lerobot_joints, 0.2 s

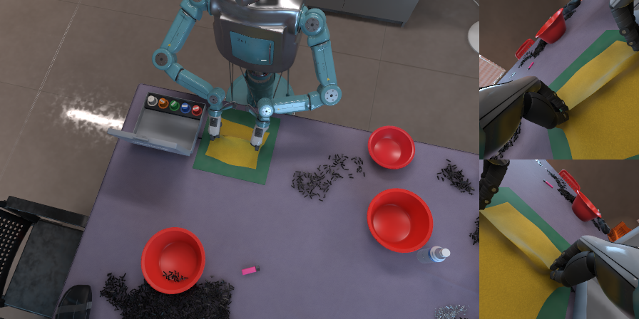R joints 66 27 -93 100 -159 73 -94, 492 -72 53, 1 0 -100, 100 3 1, 0, tips 15 39 124, 22 51 126, 4 52 124. L joints 48 33 -72 106 13 -77 73, 487 120 54, 1 -1 -100, -100 -3 -1, 0, tips 15 -37 124, 22 -50 125, 4 -49 124. Torso joints 306. Base. Camera 1099 315 1800, -28 -13 -95, -29 95 -5
{"right_j1.pos": 66.0, "right_j2.pos": 26.6, "right_j3.pos": -93.4, "right_j4.pos": 100.4, "right_j5.pos": -159.3, "right_j6.pos": 72.6, "right_j7.pos": -94.0, "right_grip.pos": 0, "right_thumb_x.pos": 14.9, "right_thumb_y.pos": 39.0, "right_thumb_z.pos": 123.8, "right_index_x.pos": 22.1, "right_index_y.pos": 50.7, "right_index_z.pos": 125.7, "right_middle_x.pos": 4.2, "right_middle_y.pos": 51.7, "right_middle_z.pos": 123.7, "left_j1.pos": 48.3, "left_j2.pos": 32.6, "left_j3.pos": -71.9, "left_j4.pos": 105.7, "left_j5.pos": 13.1, "left_j6.pos": -76.5, "left_j7.pos": 72.7, "left_grip.pos": 0, "left_thumb_x.pos": 15.2, "left_thumb_y.pos": -37.1, "left_thumb_z.pos": 123.8, "left_index_x.pos": 22.3, "left_index_y.pos": -49.5, "left_index_z.pos": 125.4, "left_middle_x.pos": 4.0, "left_middle_y.pos": -49.0, "left_middle_z.pos": 123.8, "t1.pos": 305.7, "forward.pos": 0.0, "left.pos": 0.0, "turn_left.pos": 0.0}

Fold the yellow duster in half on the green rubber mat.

{"right_j1.pos": 66.3, "right_j2.pos": 26.6, "right_j3.pos": -93.3, "right_j4.pos": 100.8, "right_j5.pos": -158.9, "right_j6.pos": 73.0, "right_j7.pos": -94.1, "right_grip.pos": 0, "right_thumb_x.pos": 16.0, "right_thumb_y.pos": 50.3, "right_thumb_z.pos": 120.2, "right_index_x.pos": 20.2, "right_index_y.pos": 39.7, "right_index_z.pos": 121.7, "right_middle_x.pos": 4.3, "right_middle_y.pos": 51.2, "right_middle_z.pos": 123.8, "left_j1.pos": 48.7, "left_j2.pos": 32.7, "left_j3.pos": -71.6, "left_j4.pos": 106.3, "left_j5.pos": 13.6, "left_j6.pos": -77.2, "left_j7.pos": 72.4, "left_grip.pos": 0, "left_thumb_x.pos": 16.6, "left_thumb_y.pos": -48.3, "left_thumb_z.pos": 119.9, "left_index_x.pos": 20.6, "left_index_y.pos": -41.2, "left_index_z.pos": 122.0, "left_middle_x.pos": 4.1, "left_middle_y.pos": -47.6, "left_middle_z.pos": 123.0, "t1.pos": 305.7, "forward.pos": 0.0, "left.pos": -0.1, "turn_left.pos": 0.0}
